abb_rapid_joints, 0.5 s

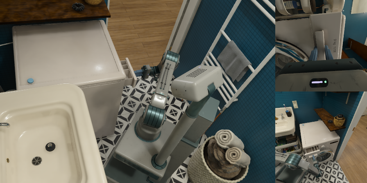R joints 80 69 4 84 57 102 -66, 339 -391 727, 70 72 0, 0 0 100, 24. Torso joints 375. Camera 20 724 2016, 14 -60 -79, -89 -43 17
MoveAbsJ [80.0,69.0,3.9,84.5,57.4,101.6,-66.1], vmax, fine, tool0;
g_MoveTo 23.7;
Set_torso [374.6];

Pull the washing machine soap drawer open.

MoveAbsJ [91.7,74.1,12.7,72.0,47.0,104.5,-57.0], vmax, fine, tool0;
g_MoveTo 0.0;
